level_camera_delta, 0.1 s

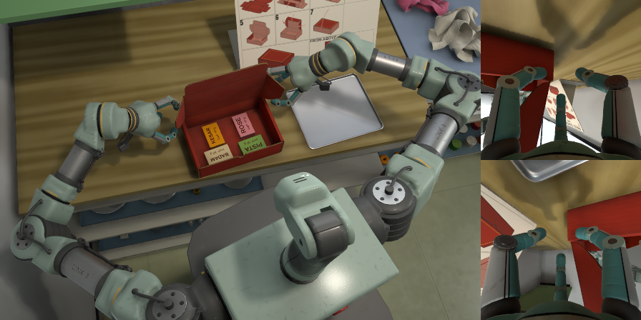R 127 1037 676, -67 74 3, -42 -35 -84, 53, tips 0 -35 146, 30 17 147, -30 17 147. L -148 1036 576, 49 74 46, -86 35 37, 53, tips 0 35 147, 30 -17 147, -30 -17 146. Base. Camera 1116, 4 91 40, 100 -4 0

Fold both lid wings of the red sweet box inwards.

R512511493489531507499t500500500i500500500m501500500 L496512487497469487499t500500500i500500500m500500500 B500500500
